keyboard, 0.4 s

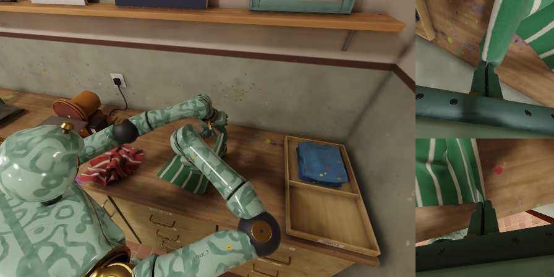R -8 572 435, 27 94 19, 94 -21 -28, 2. L 62 576 673, 46 83 31, -88 38 28, 2. Base. Camera 738, -1 68 73, 100 1 0

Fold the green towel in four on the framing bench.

R> d10 f15 s14 x1 L> d4 f12 s1 x1
